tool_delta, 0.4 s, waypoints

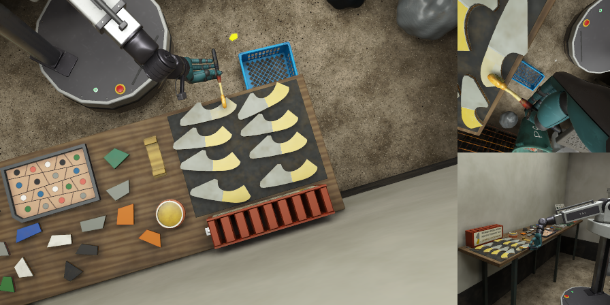R -43 1294 359, 92 35 17, -37 93 6, 6, tips 15 37 122, 21 58 122, 4 57 123, -12 56 118, -28 55 107. Base. Camera 2144, 0 100 9, 100 0 0

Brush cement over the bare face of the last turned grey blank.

R535510465500500500494t501516493i499494498m500494498r500498499l500500500 B500500500
